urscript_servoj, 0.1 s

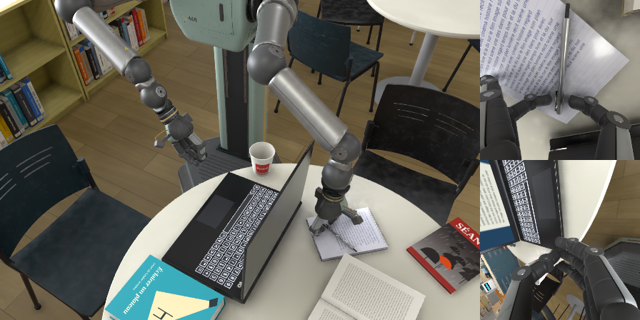R joints 100 11 -116 99 -26 4 -86, 495 167 109, 5 62 -79, -5 -78 -62, 0, tips 0 -8 144, 23 2 146, 0 6 148, -23 2 146. L joints 95 13 118 71 63 14 -19, 501 591 16, -1 1 -100, 92 -38 -1, 23, tips 0 21 129, 23 -98 133, 0 -19 130, -23 -103 129. Torso joints 642. Camera 1212 692 1014, -61 -33 -72, -46 89 -2
servoj([1.7385, 0.2005, -2.0295, 1.7297, -0.4556, 0.0632, -1.5083]) # right
rq_move(255) # right
set_thumb([0.000, -0.008, 0.144]) # right
set_index([0.023, 0.002, 0.146]) # right
set_middle([0.000, 0.006, 0.148]) # right
set_ring([-0.023, 0.002, 0.146]) # right
servoj([1.6600, 0.2298, 2.0659, 1.2366, 1.0924, 0.2502, -0.3248]) # left
rq_move(209) # left
set_thumb([0.000, 0.021, 0.129]) # left
set_index([0.023, -0.098, 0.133]) # left
set_middle([0.000, -0.019, 0.130]) # left
set_ring([-0.023, -0.103, 0.129]) # left
set_torso([0.642])

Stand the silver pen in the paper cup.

set_thumb([0.000, -0.007, 0.143]) # right
set_middle([0.000, 0.003, 0.146]) # right
set_ring([-0.023, 0.002, 0.145]) # right
servoj([1.6558, 0.2309, 2.0674, 1.2359, 1.0896, 0.2464, -0.3248]) # left
set_index([0.023, -0.101, 0.130]) # left
set_ring([-0.023, -0.102, 0.129]) # left
